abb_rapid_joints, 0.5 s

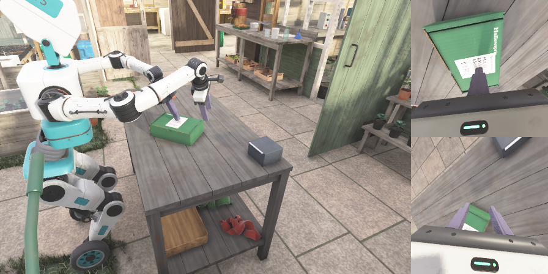R joints 100 46 -83 60 -81 85 -125, 641 -334 200, 31 26 -91, -58 -71 -40, 60. L joints 98 -6 -97 64 -93 68 20, 560 -139 97, 31 -22 -92, 77 63 11, 0. Torso joints 245. Base. Camera 189 -1203 689, 38 75 -54, 89 -45 1
T_ROB_R: MoveAbsJ [100.2,46.0,-82.5,59.7,-81.2,84.5,-125.0], vmax, fine, tool0;
T_ROB_R: g_MoveTo 60.5;
T_ROB_L: MoveAbsJ [98.1,-5.5,-97.1,64.4,-92.6,67.8,20.2], vmax, fine, tool0;
T_ROB_L: g_MoveTo 0.0;
Set_torso [245.1];
Set_base [0.0,0.0,0.0];

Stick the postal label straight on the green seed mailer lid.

T_ROB_R: MoveAbsJ [100.1,46.0,-82.5,59.6,-81.2,84.5,-125.1], vmax, fine, tool0;
T_ROB_L: MoveAbsJ [97.3,-5.6,-97.6,64.6,-93.1,67.1,20.6], vmax, fine, tool0;
T_ROB_L: g_MoveTo 0.2;
Set_base [0.0,-0.1,0.0];
